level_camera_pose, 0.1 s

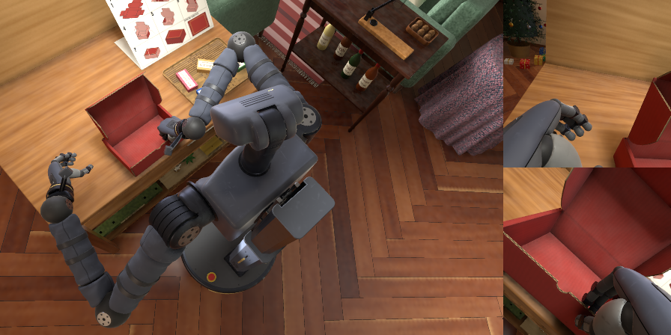R -138 1059 524, 0 100 0, -81 0 58, 2, tips 16 38 125, 21 56 126, 4 54 126, -13 53 121, -27 50 109. L -399 987 388, 36 67 65, 88 0 -48, 50, tips 15 -15 124, 21 -80 126, 4 -79 125, -12 -80 122, -28 -81 109. Base. Camera 1917, 15 91 38, 99 -16 0
R465765381500600500419500558002t500500500i500500500m500500500r500500500l500500500 L400747347536567565588500452050t500500500i500500500m500500500r500500500l500500500 B500500500

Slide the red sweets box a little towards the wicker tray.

R467756383500600500418500558014t499492500i500508500m500508500r500508500l499512500 Li500499500
